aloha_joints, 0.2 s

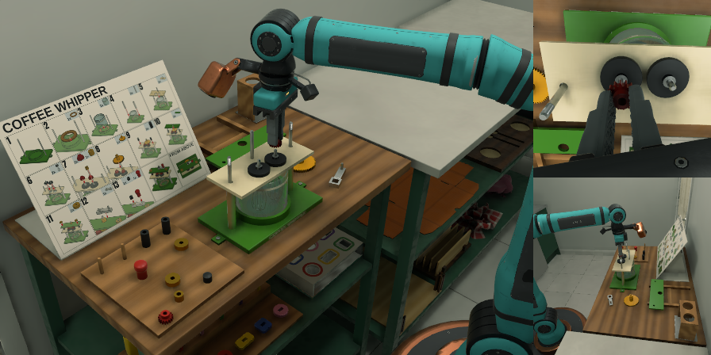R joints -34 -5 95 0 90 7, 512 305 196, 0 0 -100, -45 89 0, 15. Base. Camera -349 950 847, 66 -48 -58, -58 -81 0
[-0.595, -0.087, 1.657, 0.000, 1.566, 0.129, 0.13, 0.000, 0.000, 0.000]

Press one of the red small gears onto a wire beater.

[-0.594, -0.088, 1.664, 0.000, 1.560, 0.128, 0.07, 0.000, 0.000, 0.000]
